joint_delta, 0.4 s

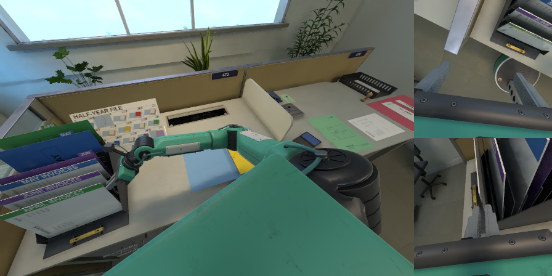R joints 50 20 -71 104 -111 47 -3, 496 154 194, 4 83 -56, 96 -19 -21, 8. L joints -12 109 19 101 110 -92 17, 481 539 433, 0 0 -100, 0 -100 0, 110. Torso joints 683. Base. Head -34 50. Camera 119 -40 720, 53 -36 -77, -56 -83 0

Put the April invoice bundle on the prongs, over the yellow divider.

R499464493466484495504501 L500500500501500500501500 B500500500
